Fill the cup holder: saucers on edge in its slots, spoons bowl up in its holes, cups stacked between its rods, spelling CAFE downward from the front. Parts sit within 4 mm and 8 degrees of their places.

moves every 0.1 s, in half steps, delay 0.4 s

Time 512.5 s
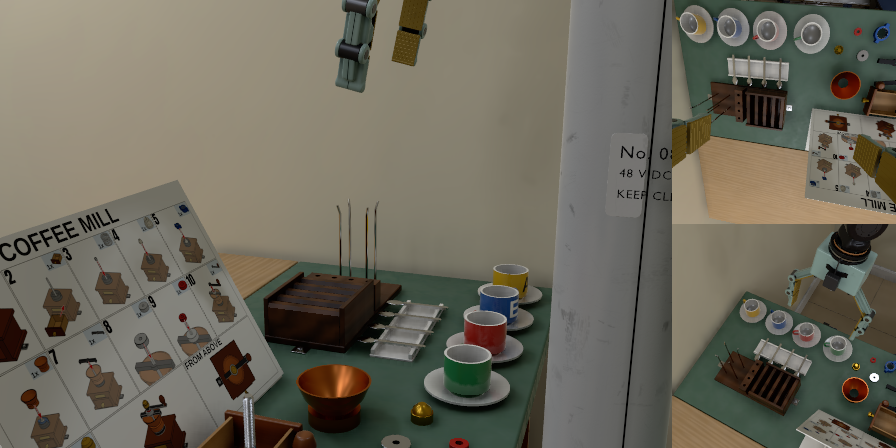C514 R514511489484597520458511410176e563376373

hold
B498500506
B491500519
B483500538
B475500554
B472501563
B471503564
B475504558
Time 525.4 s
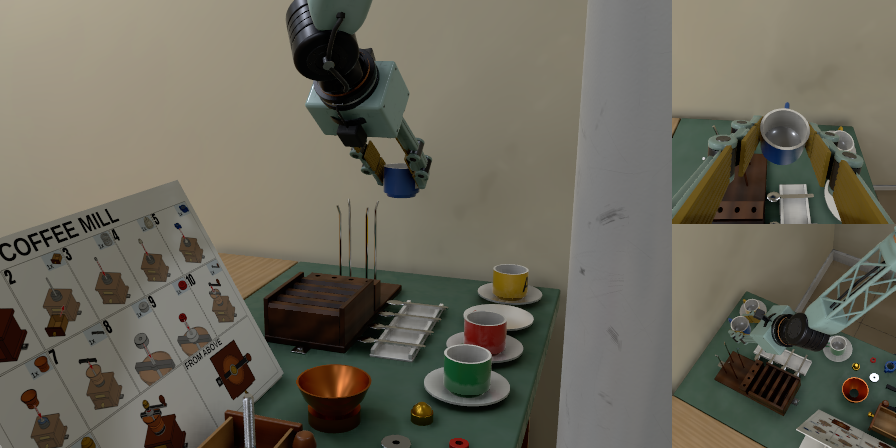C514 R522551557534564568590500456059e527420417

R491520509
R500512500
R502506498500498500500
hold
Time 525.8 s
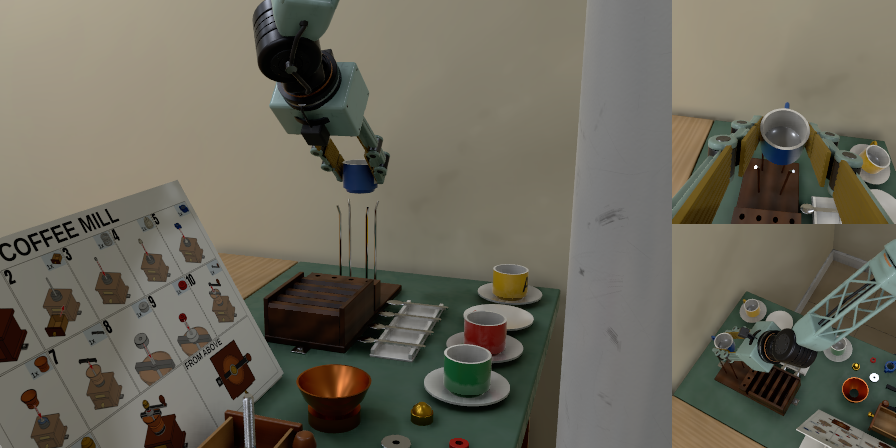C514 R510554565530563571592499462059e522427420

hold
R500518502
R500534502
R500548502500500500500
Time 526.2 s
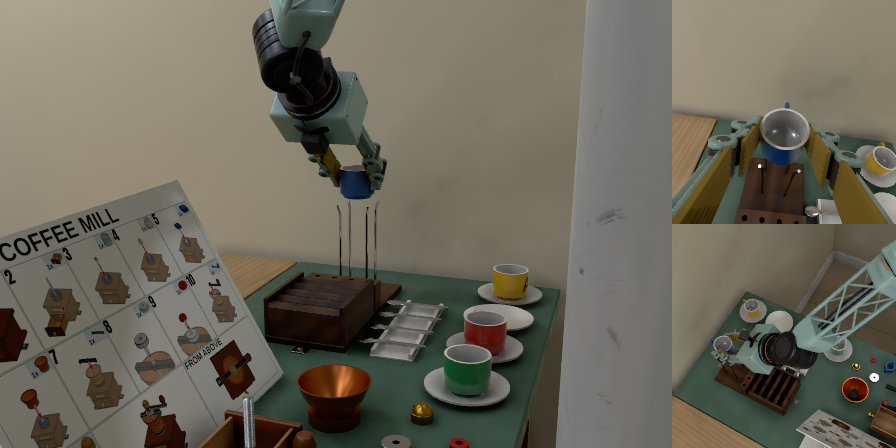C514 R509555565529563573593500463059e522427421

R500550500
R500554500
R500564500
R500584500
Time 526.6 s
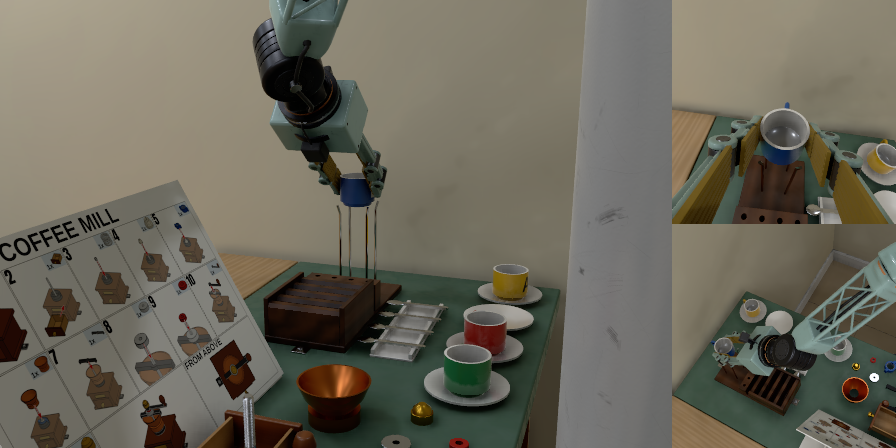C514 R510562566529563572593500463059e521431423

R500604498
R498614500
R500602500
R500570498
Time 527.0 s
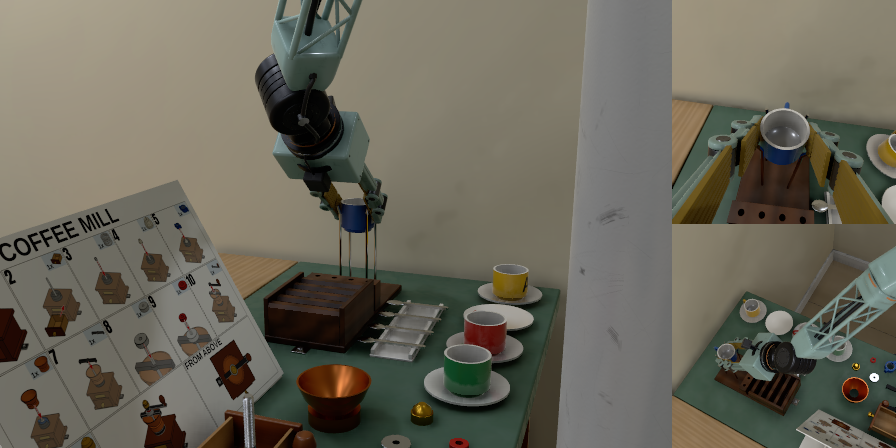C514 R510575565528564572593500463059e519438428

R500538498
R500514498
R500510500
R502506500
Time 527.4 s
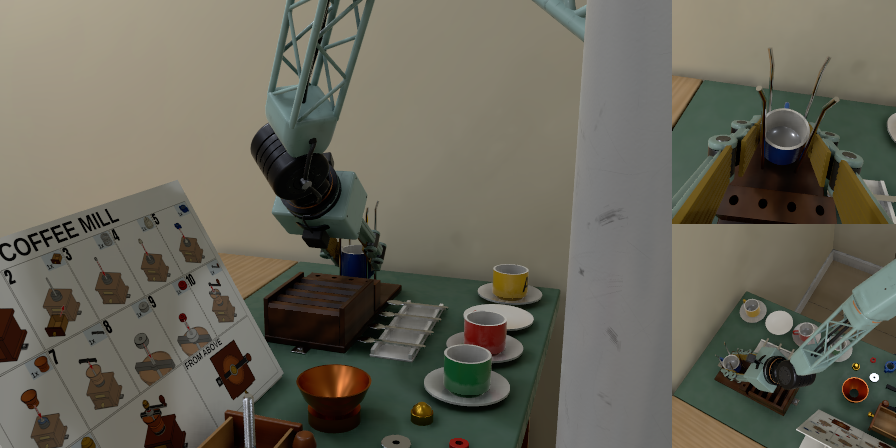C514 R509596566529563572593500463059e515452435

hold
R500500500
hold
hold
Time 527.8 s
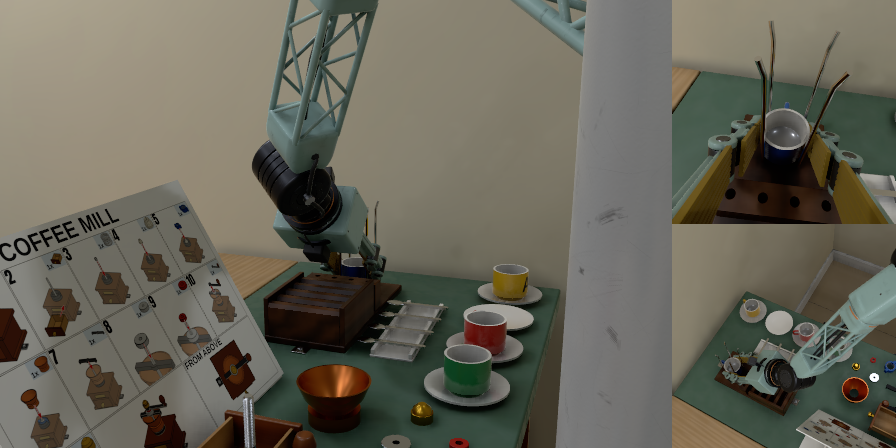C514 R510598566529563572593500463059e515453436

hold
R500500500500500500517
hold
hold
hold
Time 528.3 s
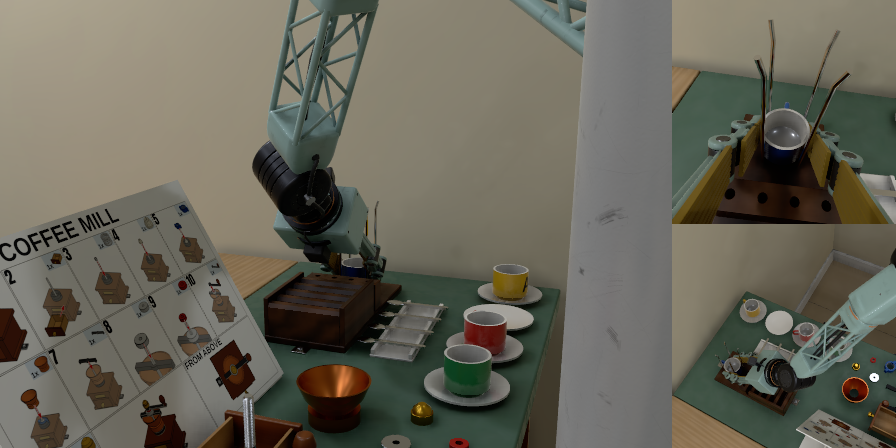C514 R509598566529563572593500463059e515453436

hold
hold
R494482483500498500500
R483450453500496500500
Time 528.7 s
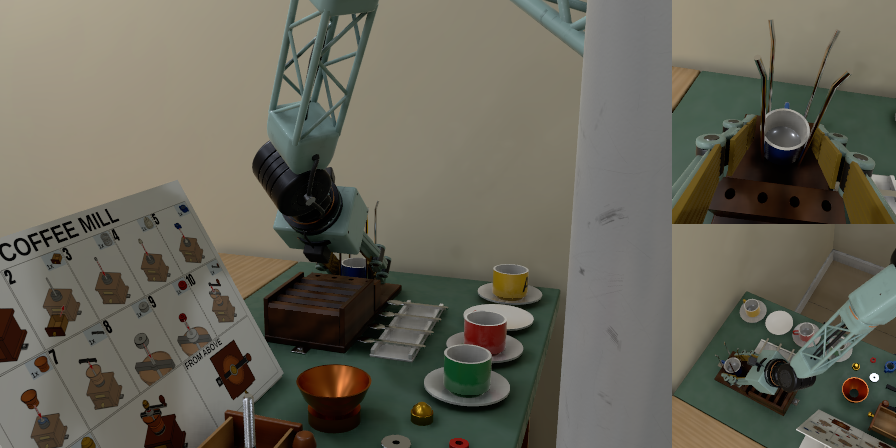C514 R509598566529563572593500463076e515453436

R473420430500494498500
R468412425498492498500
R478424420498492496510
R495434412497494494500
R512458404497492492500
